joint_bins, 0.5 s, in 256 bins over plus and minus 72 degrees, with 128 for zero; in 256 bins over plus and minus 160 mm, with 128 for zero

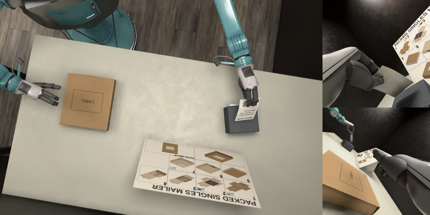R joints 56 76 -50 135 51 -20 29, 493 -161 96, 43 44 -79, 55 56 62, 0, tips 64 95 80, 23 72 101, 5 75 107. L joints 118 68 -122 65 80 16 22, 726 546 167, 81 -1 -59, -59 1 -81, 0, tips 15 -40 124, 21 -51 125, 5 -52 125. Torso joints 198. Base. Camera 723 209 1160, -7 2 -100, 29 96 0

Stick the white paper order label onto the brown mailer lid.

128 128 128 128 128 128 128 0 128 128 128 128 128 128 128 128 128 132 130 125 135 118 129 136 0 128 128 128 128 128 128 128 128 128 128 128 128 128
